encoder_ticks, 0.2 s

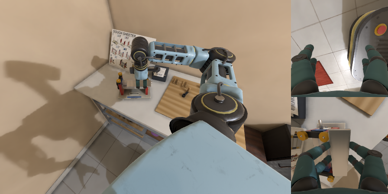R joints 74 77 -67 125 -102 98 90, 416 -327 964, 16 -15 -98, -71 67 -22, 37, tips 19 -26 130, 19 27 131, -19 27 131, -19 -26 131. L joints -13 22 -45 43 -163 18 -57, 93 290 374, 0 0 -100, 0 -100 0, 112, tips 19 66 131, 19 -66 131, -19 -66 131, -19 66 131. Torso joints 661. Base. Head -44 52. Camera 106 -54 1355, 44 -43 -78, -70 -72 0
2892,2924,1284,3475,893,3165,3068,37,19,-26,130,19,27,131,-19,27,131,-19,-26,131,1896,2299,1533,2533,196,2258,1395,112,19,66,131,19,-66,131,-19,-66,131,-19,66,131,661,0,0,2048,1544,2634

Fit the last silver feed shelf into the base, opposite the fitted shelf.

2910,2860,1291,3415,888,3196,3062,23,19,-3,122,19,-9,114,-19,-9,114,-19,9,115,1897,2299,1533,2532,197,2258,1394,112,19,66,131,19,-66,131,-19,-66,131,-19,66,131,661,0,0,2048,1544,2634
